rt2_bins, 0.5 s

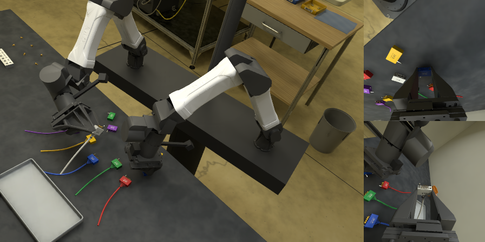R 500 -66 986, 35 92 -17, 64 -10 76, 31. L 391 59 813, 19 -14 -97, 55 83 -1, 31. Camera 922 369 1659, -65 -30 -70, -57 80 19

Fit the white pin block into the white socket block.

0 128 128 128 128 128 128 165 126 125 128 126 129 126 85
